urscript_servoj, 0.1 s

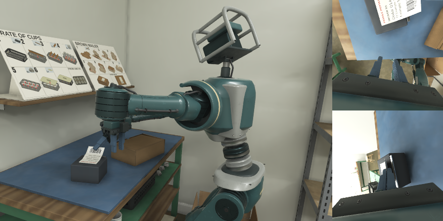R joints 69 -10 -85 50 -72 37 23, 503 269 118, 3 83 -55, 29 -53 -79, 0. L joints 112 75 -114 129 -87 85 51, 339 300 169, -1 0 -100, -1 -100 0, 30. Torso joints 361. Base. Camera -321 973 518, 53 -82 -19, -83 -55 6
servoj([1.2116, -0.1784, -1.4751, 0.8725, -1.2566, 0.6491, 0.3984]) # right
rq_move(254) # right
servoj([1.9526, 1.3169, -1.9859, 2.2496, -1.5161, 1.4826, 0.8977]) # left
rq_move(185) # left
set_torso([0.361])
set_base([0.000, 0.000, 0.0000])

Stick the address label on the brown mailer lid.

servoj([1.2886, -0.1749, -1.5224, 0.9201, -1.2960, 0.6577, 0.5127]) # right
rq_move(255) # right
set_base([0.000, 0.000, -0.0004])
